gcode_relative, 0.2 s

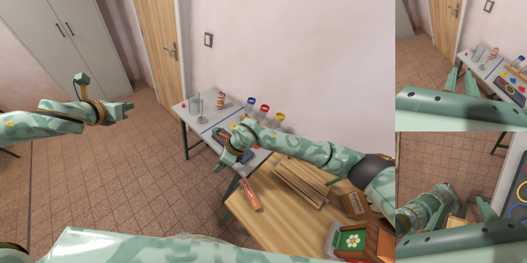R 398 -57 126, 1 29 -96, 94 -34 -9, 69. L 486 302 330, 87 -8 -49, -10 -100 0, 19. Base. Head 6 49. Camera 125 8 629, 66 6 -75, 10 -100 0

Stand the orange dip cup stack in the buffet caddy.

T1 G91 G1 X0.9 Y-13.4 Z-0.3 A-5.8 B2.3 C-5.8 S69.0
